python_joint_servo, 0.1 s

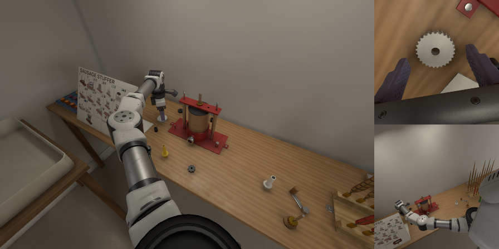R joints -35 90 97 45 85 85 65, 913 155 46, 0 0 -100, -96 -27 0, 76. Torso joints 603. Base. Camera 251 1 617, 71 1 -70, 1 -100 0
arm.servo_j([-0.618, 1.571, 1.699, 0.786, 1.475, 1.483, 1.128])
arm.gripper.move(0.076)
torso.move(0.603)
base.move(0.000, 0.000, 0.000)

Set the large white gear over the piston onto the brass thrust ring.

arm.servo_j([-0.612, 1.559, 1.703, 0.773, 1.479, 1.473, 1.136])
